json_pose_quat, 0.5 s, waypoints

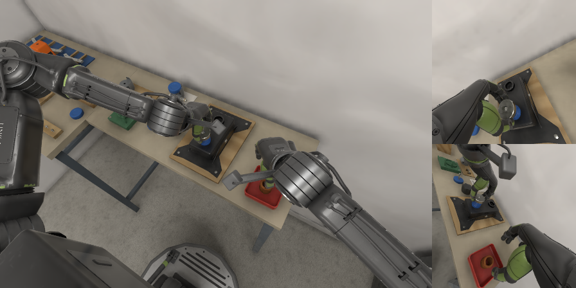R 440 -118 149, 1 0 -100, 82 57 1, 62, tips 15 8 124, 24 85 126, 7 85 125, -10 40 66, -21 39 59. L 482 95 109, -1 0 -100, -97 -24 1, 37, tips 15 -19 124, 24 -71 126, 6 -71 126, -11 -43 56, -22 -42 51. Base. Camera 200 -170 664, 41 32 -85, 50 -86 -8
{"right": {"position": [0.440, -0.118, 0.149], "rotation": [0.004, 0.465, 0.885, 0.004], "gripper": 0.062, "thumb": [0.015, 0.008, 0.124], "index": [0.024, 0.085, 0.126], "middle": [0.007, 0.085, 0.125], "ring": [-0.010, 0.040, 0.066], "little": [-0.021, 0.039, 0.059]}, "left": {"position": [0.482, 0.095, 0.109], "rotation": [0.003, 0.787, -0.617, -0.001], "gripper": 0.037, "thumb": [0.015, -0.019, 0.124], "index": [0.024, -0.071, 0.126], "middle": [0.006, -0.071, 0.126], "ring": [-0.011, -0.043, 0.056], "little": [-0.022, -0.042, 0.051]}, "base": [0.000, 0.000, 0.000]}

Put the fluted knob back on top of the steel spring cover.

{"right": {"position": [0.440, -0.119, 0.149], "thumb": [0.015, 0.007, 0.124], "index": [0.024, 0.086, 0.126], "middle": [0.006, 0.086, 0.125], "little": [-0.021, 0.039, 0.060]}, "left": {"position": [0.482, 0.094, 0.102], "gripper": 0.024, "thumb": [0.015, -0.018, 0.124], "index": [0.024, -0.072, 0.126], "middle": [0.006, -0.072, 0.126], "ring": [-0.010, -0.043, 0.056], "little": [-0.021, -0.041, 0.051]}}
